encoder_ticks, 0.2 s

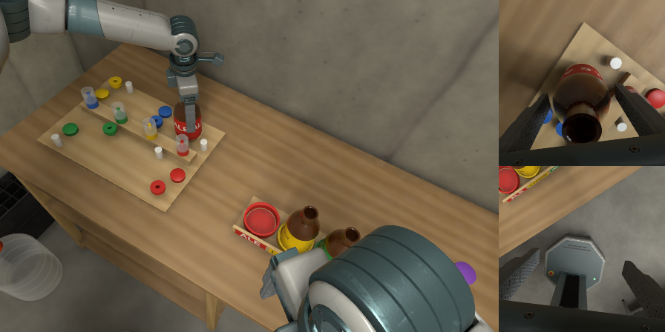R joints 104 18 -80 117 -72 96 -79, 442 -4 389, 0 0 -100, 0 -100 0, 128. L joints 70 82 -89 90 87 -72 2, 482 647 98, 0 0 -100, -10 -99 0, 100. Torso joints 801. Base. Camera 334 -5 848, 28 48 -83, 92 -37 10
3232,2250,1136,3381,1233,3142,1155,128,2847,2979,1041,3068,3041,1230,2075,100,801,0,0,2048

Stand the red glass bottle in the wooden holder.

3232,2250,1136,3381,1233,3142,1155,128,2847,2978,1031,3065,3040,1242,2074,100,801,0,0,2048
